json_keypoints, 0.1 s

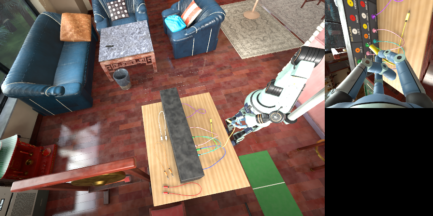R 426 149 278, 66 -39 -65, -40 55 -73, 12, tips 0 28 100, 6 3 145, -7 3 146. Base. Camera 942 456 1254, -6 -51 -86, -96 27 -9
{"arm": {"points": [347.3, 195.3, 355.4, 432.4, 139.7, 289.6, 419.5, 157.4, 266.0], "thumb": [0.0, 28.0, 99.7], "index": [6.0, 3.1, 145.5], "middle": [-6.8, 3.1, 145.7]}, "base": [0.0, 0.0, 0.000]}

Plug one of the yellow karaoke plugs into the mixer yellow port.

{"arm": {"points": [337.0, 211.6, 382.1, 435.9, 168.5, 326.2, 420.0, 185.8, 297.2], "thumb": [0.0, 28.0, 100.2], "index": [-11.6, 2.7, 135.8], "middle": [10.3, 0.9, 136.2]}}
